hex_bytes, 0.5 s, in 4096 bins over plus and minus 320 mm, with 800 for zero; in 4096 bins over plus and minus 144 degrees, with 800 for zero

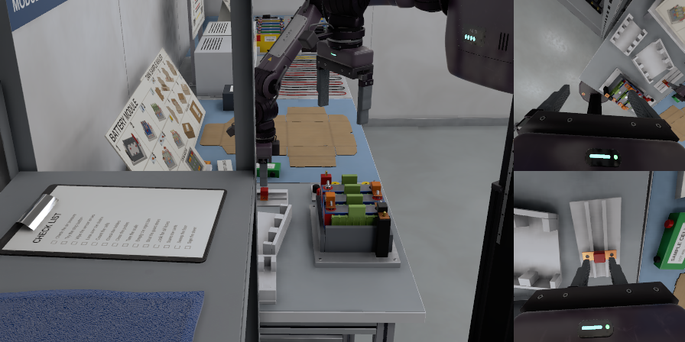R 6 765 1581, 0 100 0, 2 0 100, 35. L 154 391 1108, 0 100 0, -51 0 86, 110. Base. Camera 829, -1 42 91, 100 2 0

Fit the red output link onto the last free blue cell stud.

7FE8008C0800800800AEA802801801800800800000800800800
